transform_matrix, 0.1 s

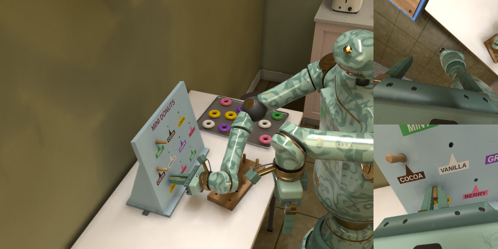R 643 -102 93, 88 -39 -25, -40 -91 0, 10. L 357 387 435, 0 0 -100, 0 -100 0, 110. Base. Camera 567 1164 1279, 1 -80 -60, -100 1 -4
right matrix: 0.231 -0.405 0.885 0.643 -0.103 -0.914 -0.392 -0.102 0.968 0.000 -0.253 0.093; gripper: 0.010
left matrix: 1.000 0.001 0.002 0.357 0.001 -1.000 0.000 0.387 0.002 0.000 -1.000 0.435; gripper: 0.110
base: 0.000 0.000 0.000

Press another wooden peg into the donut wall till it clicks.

right matrix: 0.231 -0.405 0.885 0.644 -0.102 -0.914 -0.392 -0.103 0.968 0.000 -0.252 0.093; gripper: 0.029
left matrix: 1.000 0.001 0.000 0.360 0.001 -1.000 0.000 0.386 0.000 0.000 -1.000 0.434
